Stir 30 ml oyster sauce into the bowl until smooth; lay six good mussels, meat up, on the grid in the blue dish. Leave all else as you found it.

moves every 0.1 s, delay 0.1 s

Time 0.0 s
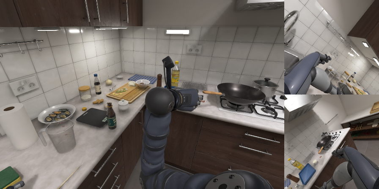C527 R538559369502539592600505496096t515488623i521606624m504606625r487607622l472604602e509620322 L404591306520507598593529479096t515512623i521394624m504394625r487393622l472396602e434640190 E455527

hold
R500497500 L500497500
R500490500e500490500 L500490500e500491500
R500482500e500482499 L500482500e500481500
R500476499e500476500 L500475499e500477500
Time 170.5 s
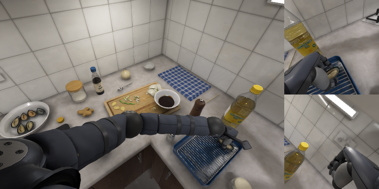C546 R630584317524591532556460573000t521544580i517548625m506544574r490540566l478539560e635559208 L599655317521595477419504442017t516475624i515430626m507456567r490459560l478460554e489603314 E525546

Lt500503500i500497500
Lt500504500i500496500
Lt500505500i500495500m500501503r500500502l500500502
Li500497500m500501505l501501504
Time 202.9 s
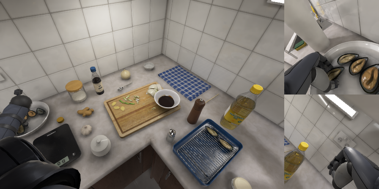C546 R630584317524591532556460573000t521544580i517548625m506544574r490540566l478539560e635559208 L339658341489599512586503551021t515480624i515431625m506457574r490460566l478461559e386605270 E525546

Lt500499500i500501500
Lt500495499i500504499m500500499
Lt500492498i501507498m500500497r500500497l501500497
hold
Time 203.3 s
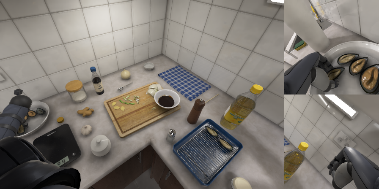C546 R630584317524591532556460573000t521544580i517548625m506544574r490540566l478539560e635559208 L339658341489599512586503551020t515479625i515433626m506457574r490460566l478461559e387605270 E525546

Lt500491499m500500497
Lm500500497r499500497l500500498
Lm500500497l500500498
Lm500500497r500500497l500500498
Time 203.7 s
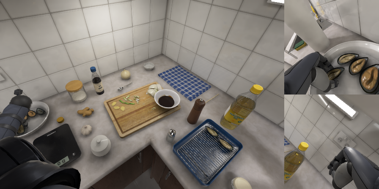C546 R630584317524591532556460573000t521544580i517548625m506544574r490540566l478539560e635559208 L339658341489599512586503551018t515478624i515434625m506456570r490460562l479461556e387605270 E525546

Lm500500497r500499497l500499498
L500501500
L500496499m500500497l500499498
L500487500
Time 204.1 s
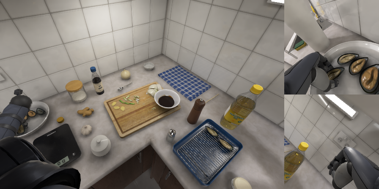C546 R630584317524591532556460573000t521544580i517548625m506544574r490540566l478539560e635559208 L339658341489599512586503551018t515478624i515434625m506456567r490459559l478460554e387605270 E525546

L501473501500501500500t501492499i501507499m500499498r500499499l500499499
L505464503500503500500e491488497
L517465511500509500500e492489498
L529472520500515500500e494492500
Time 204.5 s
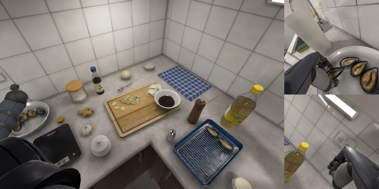C546 R631584317524591532556460573000t521544580i517548625m506544574r490540566l478539560e635559208 L340649342489599512587503549018t515477625i515433626m506456564r490458558l478459552e385603269 E525546

L536480524500518500500e497495503
L538484526500520500500e498495505
L539486527501520500500e498495507
L540487525501520500500e498495508
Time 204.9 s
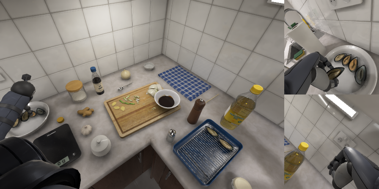C546 R630584317524591532556460573000t521544580i517548625m506544574r490540566l478539560e635559208 L354639351492599514596504526018t515477625i515433626m506455564r490458558l478459552e383600270 E525546

L543487522501520500500e498495508
L546487519500520500500
L548488516500520500500
L550488514501520500500
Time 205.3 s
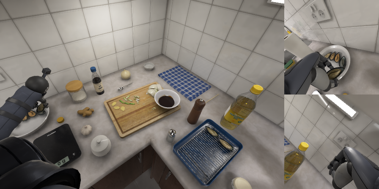C546 R630584317524591532556460573000t521544580i517548625m506544574r490540566l478539560e635559208 L373633361496599517600504497018t515477625i515433626m506455564r490458558l478459552e382598273 E525546

L552489511501520500500e499495509
L554490509500520500500e498493512
L555490508500520499500e500493515
L555491507500520499500e501494516
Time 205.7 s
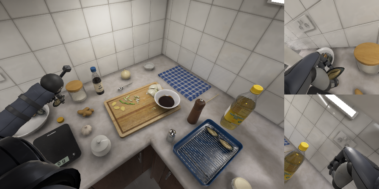C546 R630584317524591532556460573000t521544580i517548625m506544574r490540566l478539560e635559208 L395629366500598518595505468018t515477625i515433626m506455564r490458558l478459552e382595278 E525546

L556490506500520499500e502493519
L557491505500520500500
L557491504500520500500
L557491504500519499500
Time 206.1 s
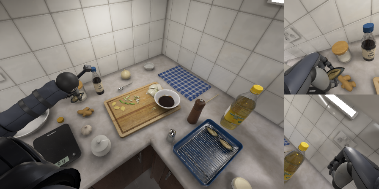C546 R630584317524591532556459573000t521544580i517548625m506544574r490540566l478539560e635559208 L419625368506598517581505442018t515477625i515433626m506455564r490458558l478459552e383593287 E525546

L557491503500519499500
L557492502500519499500
L557493501500519499500t502493498
L558493501500519499500
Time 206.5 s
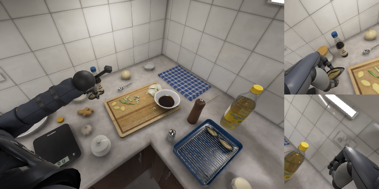C546 R630584317524591532556460573000t521544580i517548625m506544574r490540566l478539560e635559208 L444621369510598514562505422018t515477625i515433626m506455564r490458558l478459552e390595297 E525546

L558493499501519499500
L558494497501518500500
L557496495500518500500e532511521
L557497494500518499500e532509520
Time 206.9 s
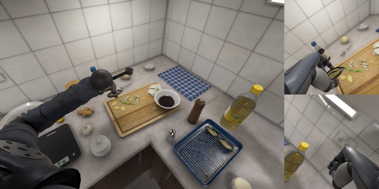C546 R630584317524591532556460573000t521544580i517548625m506544574r490540566l478539560e635559208 L468618368513598512538506408018t516478624i515433626m506455564r490458558l478459552e403602307 E525546

L556498491500518499500e533509517
L556499488500518500500
L556501486500518500500
L556503484500517500500
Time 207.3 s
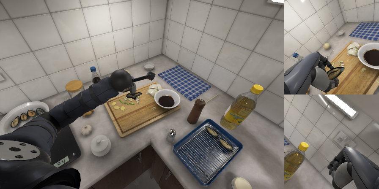C546 R630584317524591532556460573000t521544580i517548625m506544574r490540566l478539560e635559208 L493617365516599507513505401018t516478624i515433626m506455564r490458558l478459552e418605315 E525546

L554504481500517499500
L553505479500517499500
L552507477500516500500e533505505
L551508475500515500500e533504504
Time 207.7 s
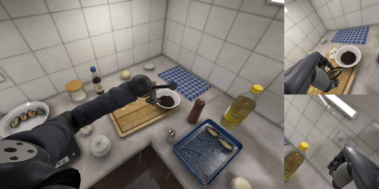C546 R630584317524591532556460573000t521544580i517548625m506544574r490540566l478539560e635559208 L516619357517598503487505401018t516478624i515433626m506455564r490458558l478459552e433609318 E525546

L549509472499515500500e533505500
L548511470499514500500e532506497
L547512468500514500500e531506496
L544514466500513500500e530506494
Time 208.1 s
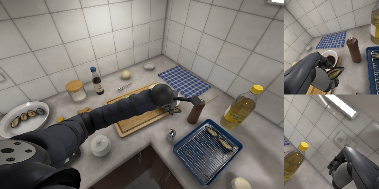C546 R630584317524591532556460573000t521544580i517548625m506544574r490540566l478539560e635559208 L537624345516599499466504406018t516478624i515433626m506455564r490458558l478459552e447611319 E525546

L542515465500512500500
L541515464500512500500
L539516462499511500500t499493499
L535516464499510499500
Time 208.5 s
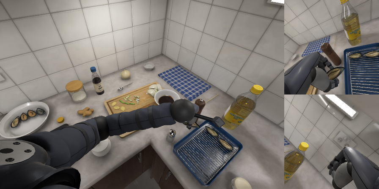C546 R630584317524591532556460573000t521544580i517548625m506544574r490540566l478539560e635559208 L556630330515599496449504414018t516478624i515433626m506455564r490458558l478459552e461614315 E525546

L528514469500508500500
L520511477500506500500
L511506487
hold
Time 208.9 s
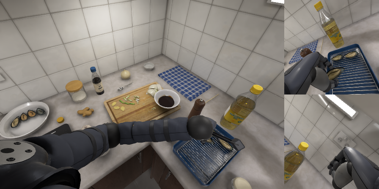C546 R630584317524591532556460573000t521544580i517548625m506544574r490540566l478539560e635559208 L568636317514599494439503421018t515478624i516434626m506455564r490458558l478459552e470616310 E525546

hold
Lt502492499
hold
hold
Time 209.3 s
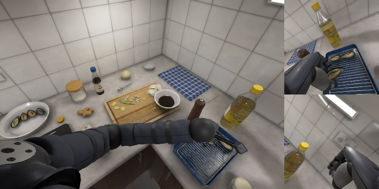C546 R630584317524591532556460573000t521544580i517548625m506544574r490540566l478539560e635559208 L569636315514599493439503421018t515478624i516434626m506455564r490458558l478459552e471617309 E525546

L508508495500504500500e502499501
L516518490500509500500e506499499
L521523487500511500500e509500496
L522524487500511500500
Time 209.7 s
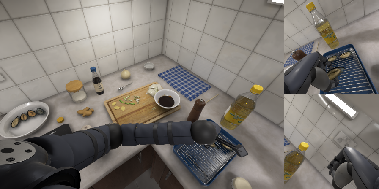C546 R631584317524591532556460573000t521544580i517548625m506544574r490540566l478539560e635559208 L573640313514599492434503425018t516478624i515433626m506455564r490458558l478459552e472616309 E525546

L522524487500511499500
L519523488500510499500
L512519491500507500500
L505515496500503500500
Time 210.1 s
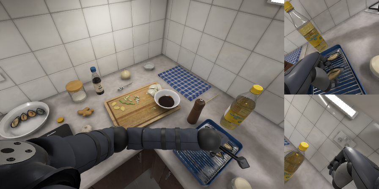C546 R630584317524591532556460573000t521544580i517548625m506544574r490540566l478539560e635559208 L581650308513599490423503436018t516478624i515433626m506455564r490458558l478459552e476617307 E525546

L501508499
hold
hold
L500500500t500494499i500505498
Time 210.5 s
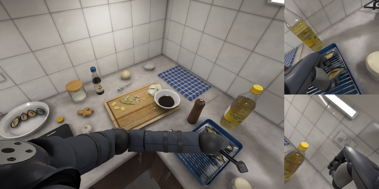C546 R630584317524591532556460573000t521544580i517548625m506544574r490540566l478539560e635559208 L583654307512599490421503439018t516478624i515433626m506455564r490458558l478459552e477617305 E525546

Lt500498500i500502500
Lt500501500i500499500
L500499500t500502500i500498500
Lt500503500i500497500
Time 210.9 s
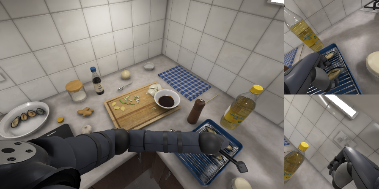C546 R630584317524591532556460573000t521544580i517548625m506544574r490540566l478539560e635559208 L583655307512599490421503438019t516479625i515432626m506455564r490458558l478459552e477617305 E525546

Lt500504500i500496500
Lt500502500i500494500m500501504r500502503l500500502
Lt499500500i500496500m500500506r500503504l501503503
Lm500500506r500501506l501502504
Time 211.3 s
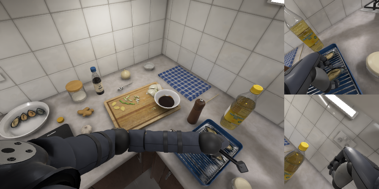C546 R630584317524591532556460573000t521544580i517548625m506544574r490540566l478539560e635559208 L583654307512599490421503439025t516482625i515428626m506456565r490458558l478459553e477617305 E525546

Lm500500506l500501502
Lr500499503l500500502
Lm500501503r500500502l500500502
Lr500500502
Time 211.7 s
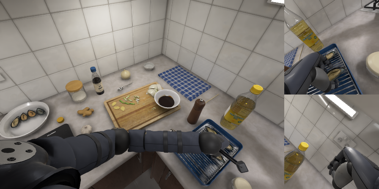C546 R630584317524591532556460573000t521544580i517548625m506544574r490540566l478539560e635559208 L583654307512599490421503439025t515481625i515426626m506456573r490460564l478461556e477617305 E525546

Lm500500501l500500502
L500498500
L500491500
L499481500l501500501
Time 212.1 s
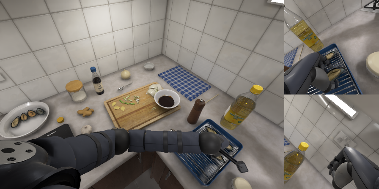C546 R630584317524591532556460573000t521544580i517548625m506544574r490540566l478539560e635559208 L583654307512599490421503438025t515481625i515426626m506457574r490460566l478461559e477617305 E525546

L496468502500499500500
L490460505500497500500e499490514
L478461511500494500500
L467467518500491500500
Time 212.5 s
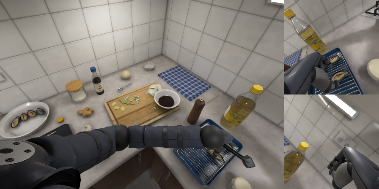C546 R630584317524591532556460573000t521544580i517548625m506544574r490540566l478539560e635559208 L581642308513599490422504437025t515481625i515426626m506457574r490460566l479461560e478614309 E525546

L462473520500490500500
L465479518500490501500
L479488511
L493497503
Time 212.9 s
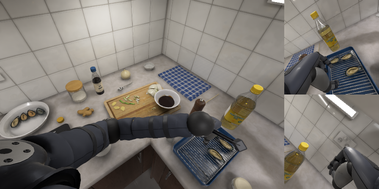C546 R631584317524591532556460573000t521544580i517548625m506544574r490540566l478539560e635559208 L567630315514599492432504427025t515481625i515426626m506457574r490460566l479461560e469613314 E525546

hold
L500501500500500500500
L498499502499499500500
L490495512498497499500
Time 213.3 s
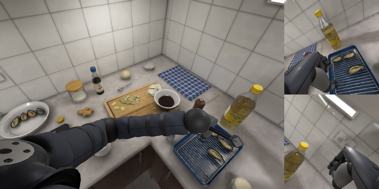C546 R630584317524591532556460573000t521544580i517548625m506544574r490540566l478539560e634559208 L565629316514599492433504426025t515481625i515426626m506457574r490460566l479461560e467613314 E525546

L482491523497495498500
L473488534496492497500e474495511
L467486540496490497500e470493511
L464485543496489496500e468493510
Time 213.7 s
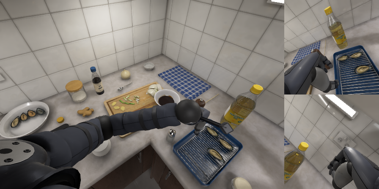C546 R630584317524591532556460573000t521544580i517548625m506544574r490540566l478539560e635559208 L558626325517598489439502421025t515481625i515426626m506457574r490460566l479461560e461612317 E525546

L463485542495488497500
L461486540495487497500
L461486539496487497500
L459488538496487497500
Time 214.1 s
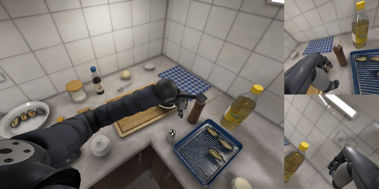C546 R630584317524591532556460573000t521544580i517548625m506544574r490540566l478539560e635559208 L543619343524596486453499412025t515481625i515426626m506457574r490460566l479461560e448610320 E525546

L457488538496486498500
L456490536496485498500
L455491534496485498500
L453492532497484499500e471490499
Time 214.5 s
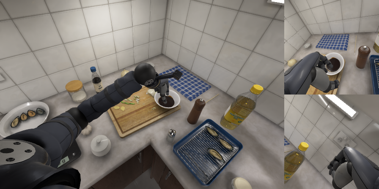C546 R630584317524591532556460573000t521544580i517548625m506544574r490540566l478539560e635559208 L526614359531594486472495404025t515481625i515426626m506457574r490460566l479461560e436607321 E525546

L452492530497484499500
L450493527497483499500
L449495525497482500500
L449496524498482500500
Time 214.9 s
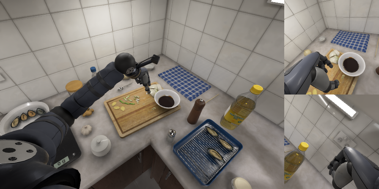C546 R630584317524591532556460573000t521544580i517548625m506544574r490540566l478539560e635559208 L508611371535593489492491401025t515481625i515426626m506457574r490460566l479461560e424604320 E525546

L448498522498481501500
L447499519498481501500
L446500516498481501500
L446501513498480502500
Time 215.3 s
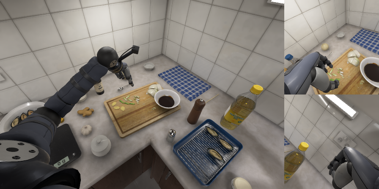C546 R630584317524591532556460573000t521544580i517548625m506544574r490540566l478539560e635559208 L483610382537593497523487404025t515481625i515426626m506457574r490460566l479461560e413601316 E525546

L447502511498480503500e477490490
L448504508498480503500e477490489
L448505506499481503500
L449506504499481503500
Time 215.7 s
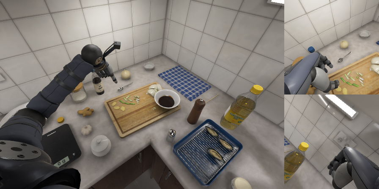C546 R630584317524591532556460573000t521544580i517548625m506544574r490540566l478539560e635559208 L460611387534594504550486415025t515481625i515426626m506457574r490460566l479461560e403597312 E525546

L449507503499481504500
L449508501499480504500
L449508499499480504500
L448508498499481504500
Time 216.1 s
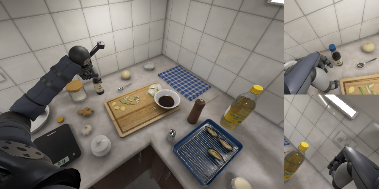C546 R630584317524591532556460573000t521544580i517548625m506544574r490540566l478539560e635559208 L438614389528595512573487433025t515481625i515426626m506457574r490460566l479461560e396594306 E525546

L447509496499481504500
L446510495499481505500e485492487
L445511494499481505500e486492487
L446511493499482504500
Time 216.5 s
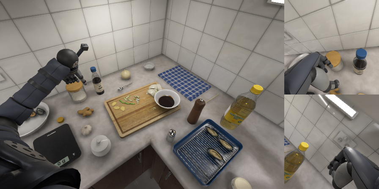C546 R630584317524591532556460573000t521544580i517548625m506544574r490540566l478539560e635559208 L415617388518597517589491456025t515481625i515426626m506457574r490460566l479461560e390591301 E525546

L446511492500483504500
L446511490500484504500
L446511488500484504500
L447512486500485503500
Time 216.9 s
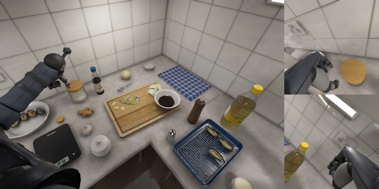C546 R630584317524591532556460573000t521544580i517548625m506544574r490540566l478539560e635559208 L391622384508598520598496480025t515481625i515426626m506457574r490460566l479461560e385590294 E525546

L448513484501487503500e493501483
L449513482501488503500
L449512479501489503500
L450513477502491503500
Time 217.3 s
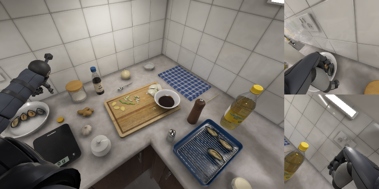C546 R630584317524591532556460573000t521544580i517548625m506544574r490540566l478539560e635559208 L368628378500598522600500500025t515481625i515426626m506457574r490460566l479461560e382591287 E525546

L451514475502492503500
L453514472503494503500e496507474
L455514470503496502500e497507471
L457514467503498502500e498507469
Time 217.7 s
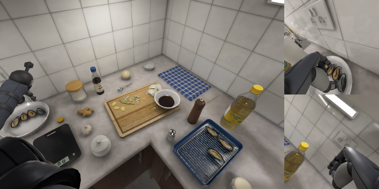C546 R630584317524591532556460573000t521544580i517548625m506544574r490540566l478539560e635559208 L347633368494597525599503511025t515481625i515426626m506457574r490460566l479461560e381594277 E525546

L461513466503500502500
L468511470503501502500
L477509478503501501500
L488505488
